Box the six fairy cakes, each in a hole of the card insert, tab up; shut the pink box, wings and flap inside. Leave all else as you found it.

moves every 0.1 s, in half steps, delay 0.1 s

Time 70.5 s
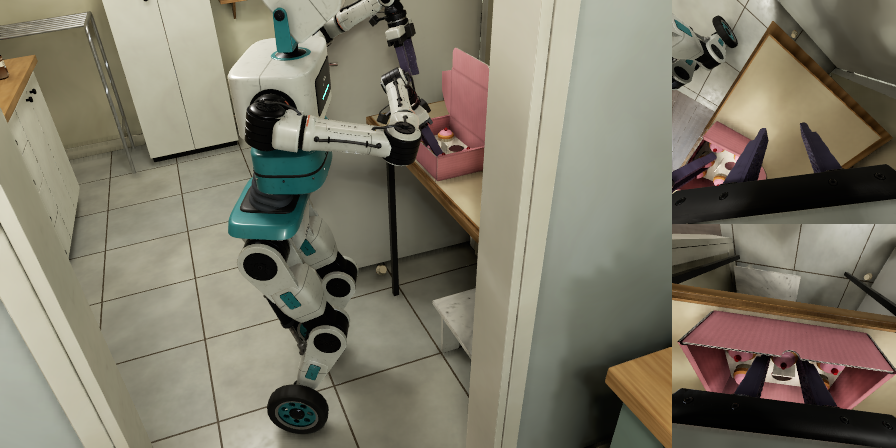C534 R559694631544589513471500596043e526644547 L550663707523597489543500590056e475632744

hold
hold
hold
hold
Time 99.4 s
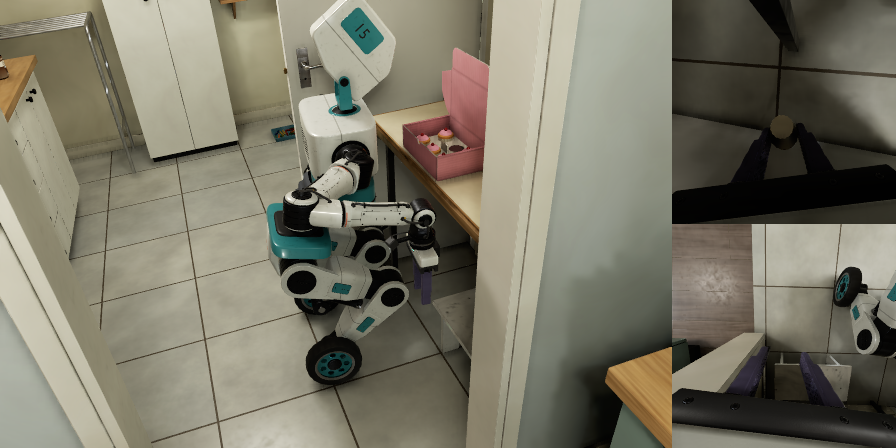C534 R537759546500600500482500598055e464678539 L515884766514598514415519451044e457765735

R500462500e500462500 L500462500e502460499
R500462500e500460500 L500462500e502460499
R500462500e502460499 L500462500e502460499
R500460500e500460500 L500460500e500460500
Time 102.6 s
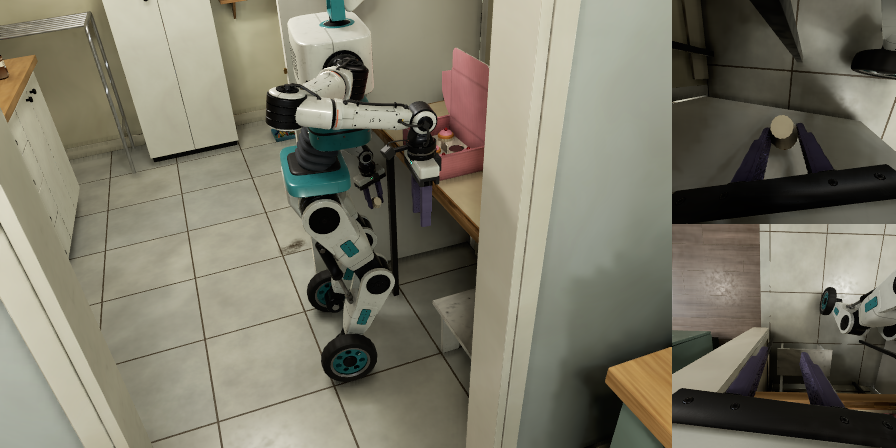C534 R537696546500600500482500598055e464613539 L516822766514598514415519451044e459701736

L496510489499500498500
L493520477
L493526471499500496500
L493526471500500496500
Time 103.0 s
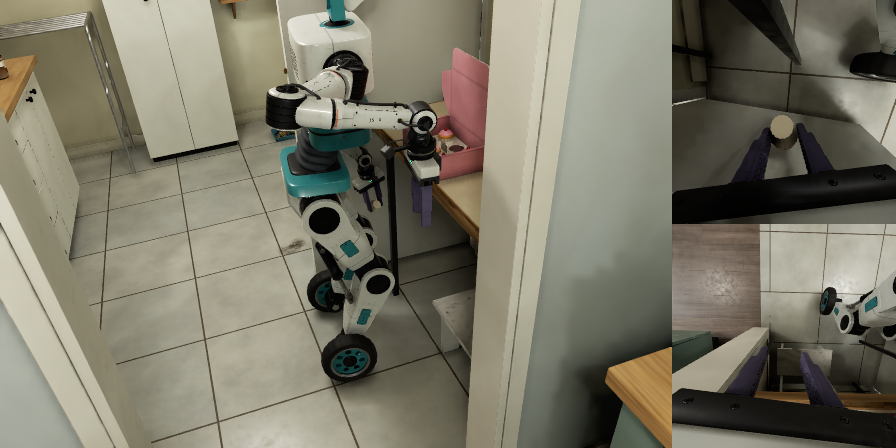C534 R537696546500600500482500598055e464613539 L515825763515598514415520451044e460701734

L491526471
L494522474499500498500
L496512484499500498500
L498504494
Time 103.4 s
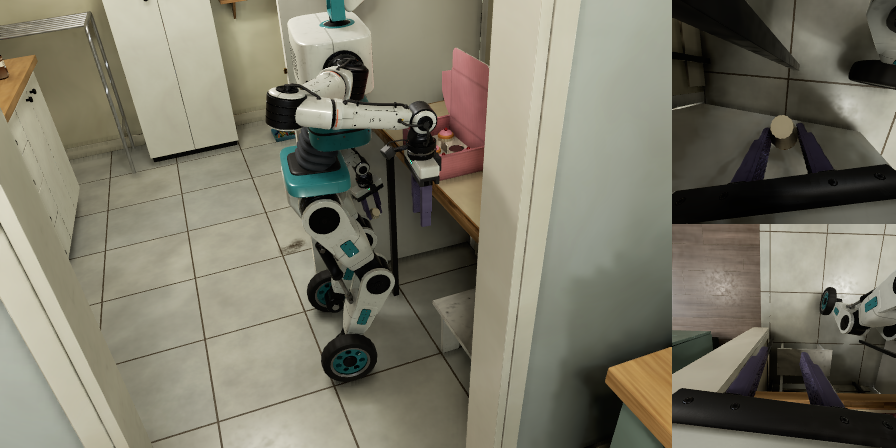C534 R537696546500600500482500598055e464613539 L513830757517598513416522450044e462702731

hold
hold
B499500500
B493500503
B483500507
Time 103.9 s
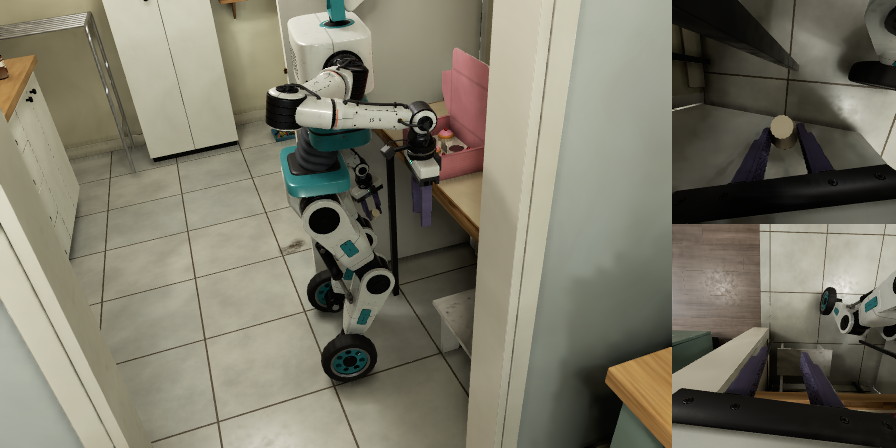C534 R537696546500600500482500598055e464613539 L513830757517598514416522450044e463702731

B472500512
B461499516
B451499520
B444499523
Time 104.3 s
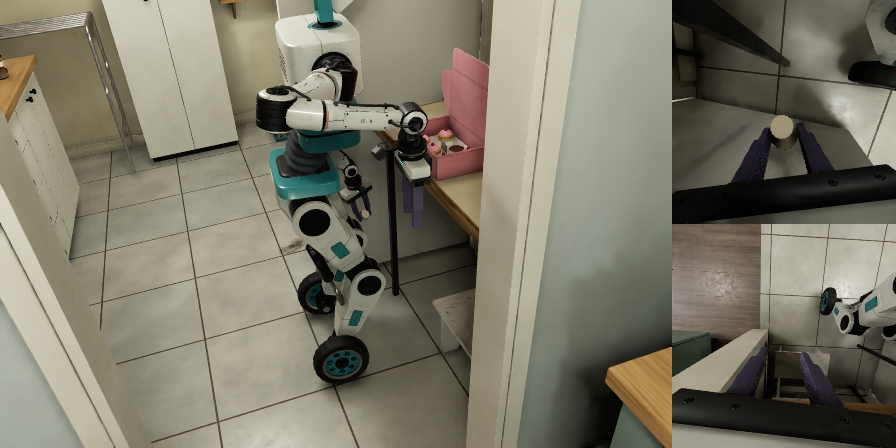C534 R530696546500600500479500598055e457613536 L499830756517598514418522448044e449702728

B439499525
B436498526
R500500500 B436498527
B438498526
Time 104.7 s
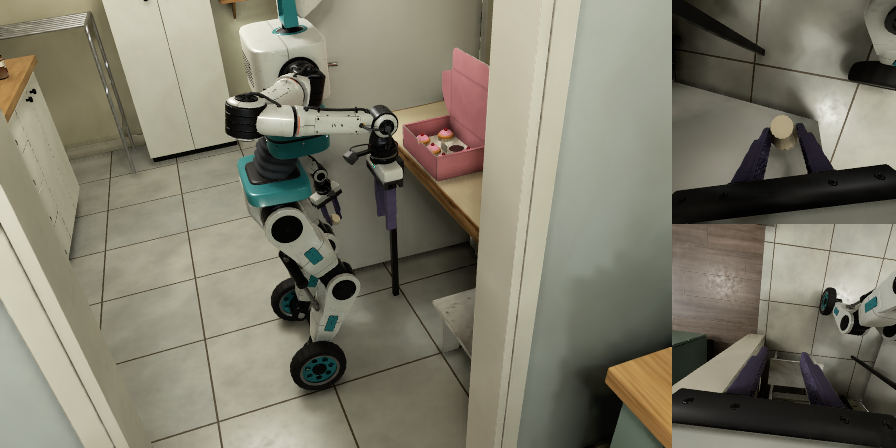C534 R513696545500600500471500596055e441613530 L466830751516598515422522442044e419702720

L500500500 B442499524
B447499522
B455499519
B465500515
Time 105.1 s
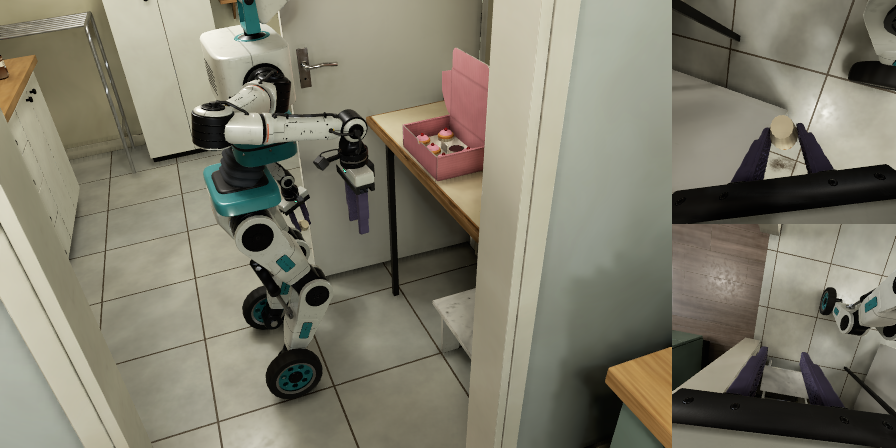C534 R496696543500600500464500593055e426613522 L434830745515598516427522436044e389702710

B476500510
B487500505
B494500498
B491500487
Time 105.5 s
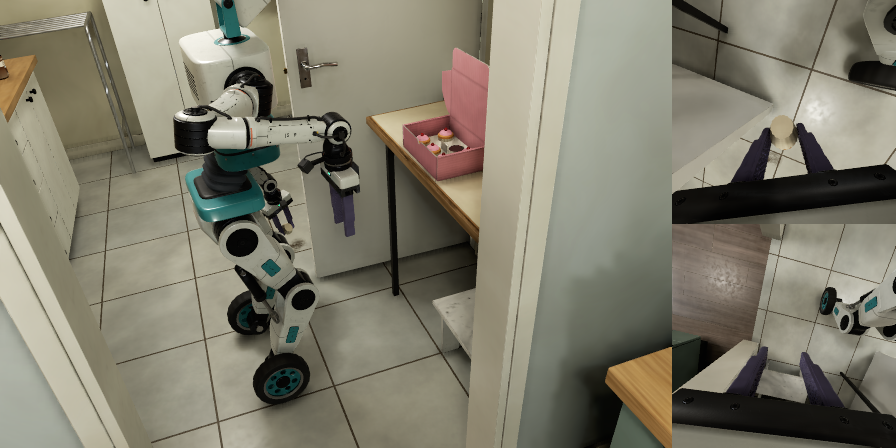C534 R489696541500600500461500592055e419613518 L420830741514597517429522433044e376702705

B481500472
R494498496 L501498497 B469501458
B460502447
B454503438
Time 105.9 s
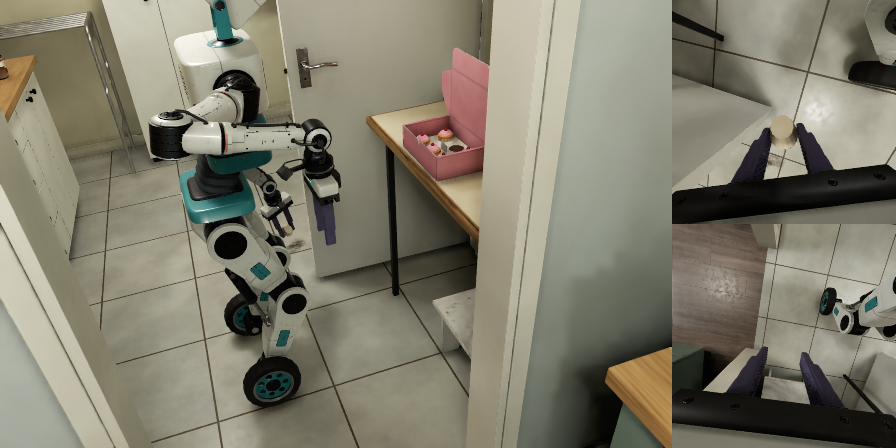C534 R474696532500600500468500595055e402613514 L420830737515598516424522439044e374702704

R498500501 L501500502 B450503432
B448503429
B448503429
L500500500 B451503432
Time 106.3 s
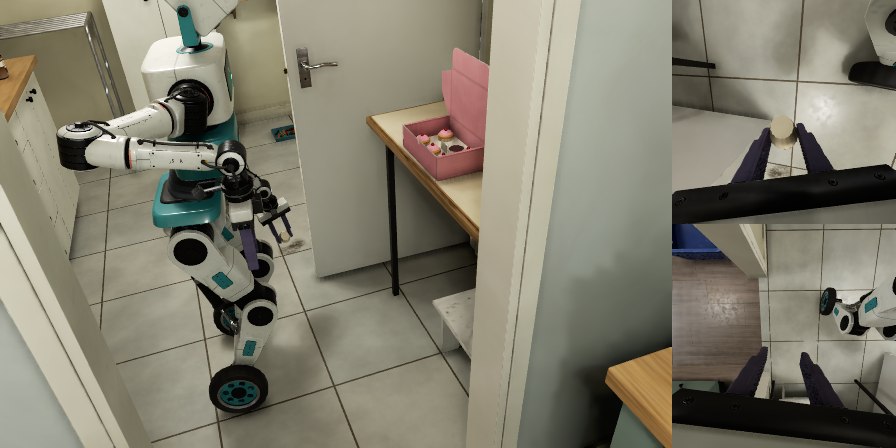C534 R429696513500600500488500599055e355613511 L418830725518598512413522456044e366702702

B456503438
B462503447
B470502459
B480500472
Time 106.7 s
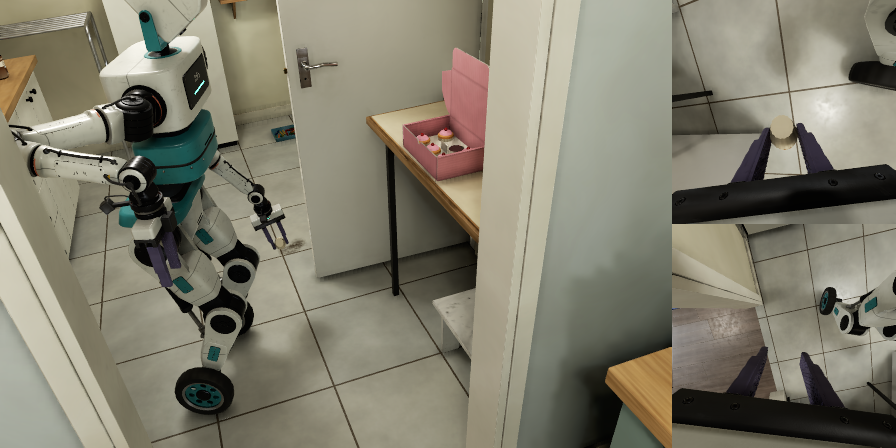C534 R384696505500600500508500600055e311613517 L415830715520598509406522473044e359702702

R504500499 B491500487
R506500500 L498500501
hold
hold
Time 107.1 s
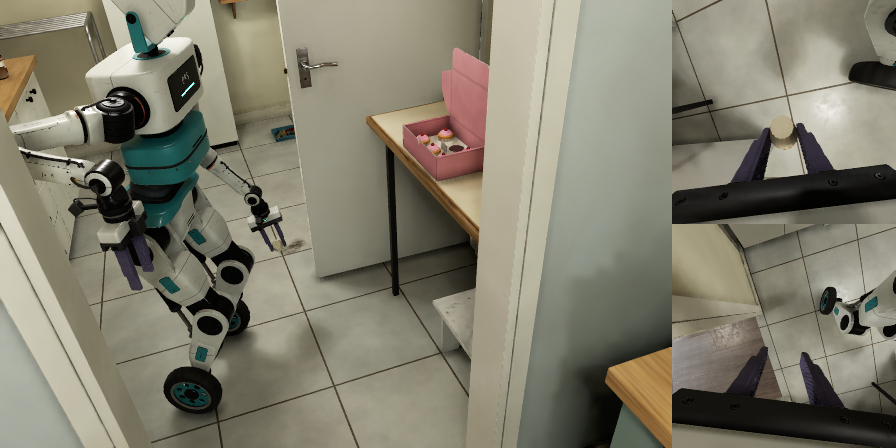C534 R372696504500600500513500599055e300613520 L413830712521598508405522478044e357702703

hold
hold
hold
R520492507504500500503 L522484485500506494500
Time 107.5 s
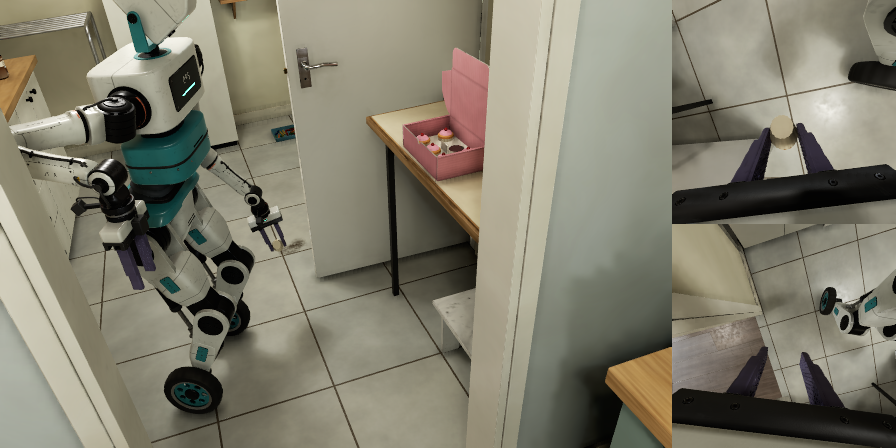C534 R373696505500600500513500599055e301613520 L413830712521598508405522478044e357702703

R542482516511500500500 L546464469498512488500
R552478519513500501500 L563452459499516485500
R555478520513500501500 L574444452497518482500
R557478521513500499500 L576440447497518480500
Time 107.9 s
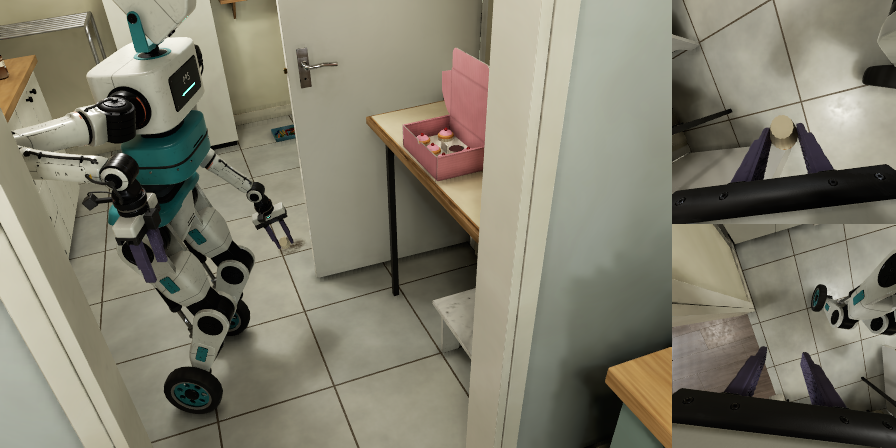C534 R381692508499600508513492599058e307614514 L424822705530595504406531487044e354701702

R560476522513500499500 L579438448497518480500
R560474522515500499500 L581438448497520480500e502500512
R557476521515500501500 L578440447496520478500e508500516
R555476522515500501500 L576438447496520478500e511500513
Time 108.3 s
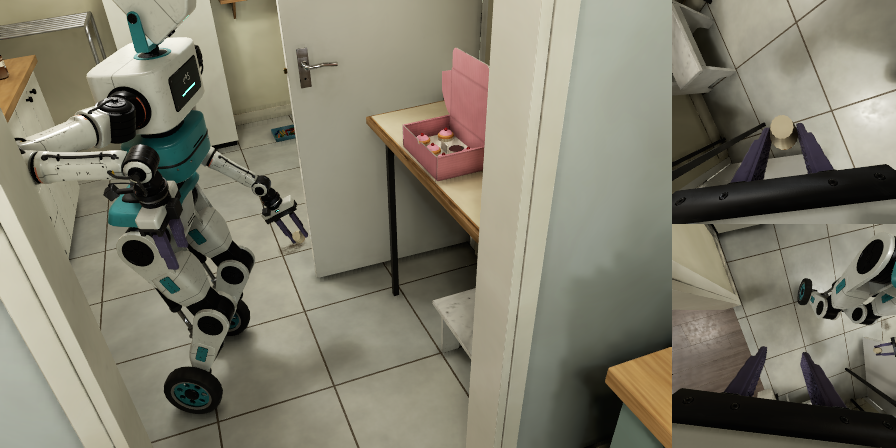C534 R394687513499598518513482598058e318617506 L441808694544590497410544500044e353701703

R556474523515500499500 L575436445497520480500e515502511
R555472526515500499500 L575434444497520480500e518502513
R554472529515498501500 L569432446498520479500e518502513
R554472529515500501500 L564428443498520477500
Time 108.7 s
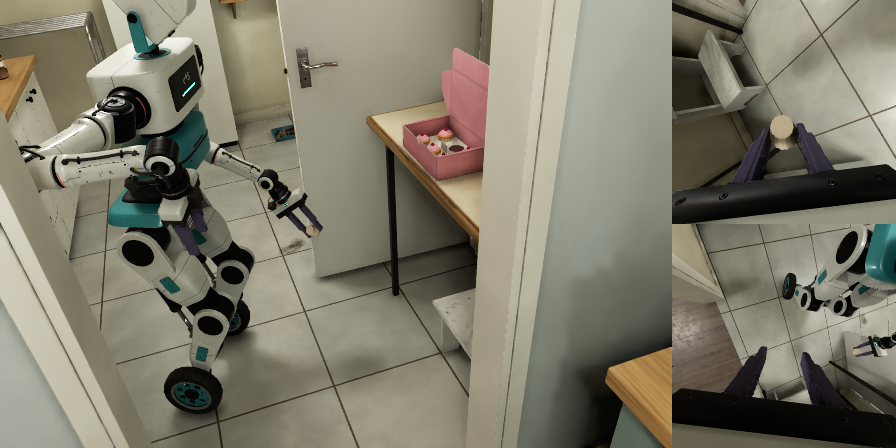C534 R407681518499596529513471595058e331621501 L458794682556582487419558512044e356701705

R554472529515500501500 L561424440498522477500
R551470532515500501500 L556422440498522479500
R550470535515500501500 L552420439498522479500
R549468533515500499500 L545418440498522479500
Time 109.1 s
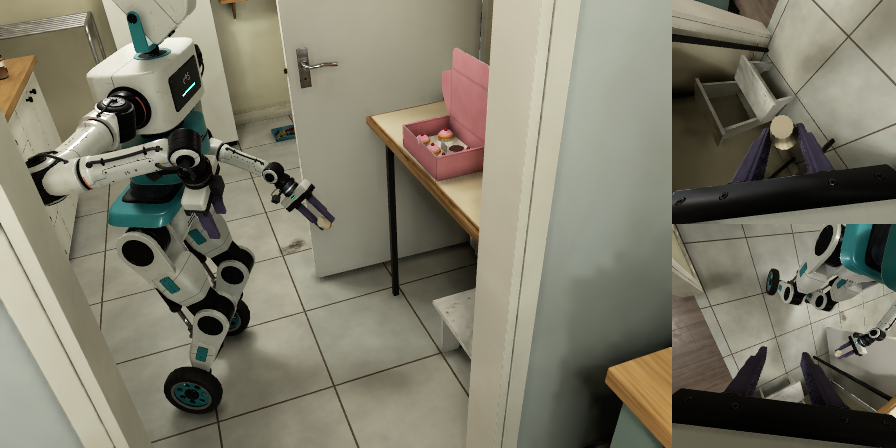C534 R418674525498591540513460591058e344624498 L471777669566571477433570524044e360702707

R550468535517500500500 L539416440500522478500
R548468537517500500500 L536414437500522478500
R547468538517500500500 L534414438500522478500e529496521
R543466539517500500500 L532412438500522478500
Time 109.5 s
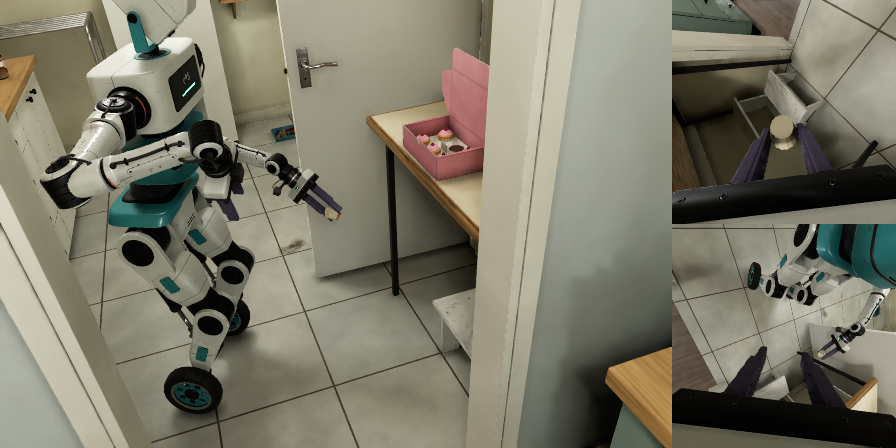C534 R429667533497586552513449585058e356626497 L480758655572561466449579534044e364702710

R543464539517500500500 L527412436500522478500
R541464540517500500500 L524410435500524478500
R540464543517500500500 L521410436502524478500
R539464545517500500500e539498507 L516410436502524478500
